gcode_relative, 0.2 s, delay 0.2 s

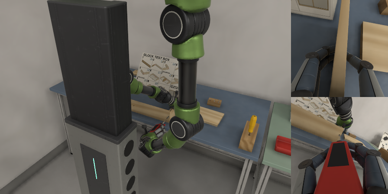R 353 0 51, 100 -1 -5, 2 -86 51, 35, tips 0 -26 144, 12 26 145, -12 26 146. L 643 2 26, 65 2 -76, 5 -100 1, 8, tips 0 11 144, 12 -13 146, -12 -14 147. Base. Camera -629 -500 905, 74 44 -50, 51 -86 -1

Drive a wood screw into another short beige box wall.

T1 G91 G1 X2.5 Y-0.6 Z-0.4 A0.0 B0.0 C0.0 S20.3
T2 G91 G1 X-1.6 Y-0.2 Z-1.9 A0.0 B0.0 C0.0 S0.0
